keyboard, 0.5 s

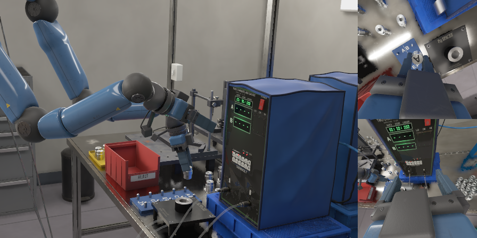R 68 310 1215, 73 49 49, 56 0 -83, 94. L 53 561 1553, 30 95 -8, -24 -1 -97, 29. Base. Camera 707, 1 24 97, 100 -4 0

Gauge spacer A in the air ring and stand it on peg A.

L> a2 f37 w70 q8 x29
